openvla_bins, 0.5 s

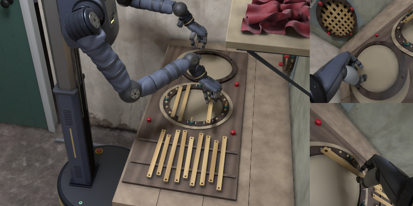R 255 -7 1902, -2 86 51, 98 13 -17, 6, tips 15 32 125, 16 60 126, 7 45 63, -10 42 56, -22 42 51. L 225 -292 2186, 1 77 64, -98 -13 17, 12, tips 15 -28 124, 15 -66 126, 6 -44 74, -10 -40 66, -21 -39 60. Base. Camera 1285, -1 -77 -63

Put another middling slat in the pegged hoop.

123 124 168 128 128 128 0 128 128 128 128 128 128 128 128 128 128 128 128 128 128 128 128 128 128 128 128 128 31 128 128 128 128 128 128 128 128 128 128 128 128 128 128 128 128 128 128
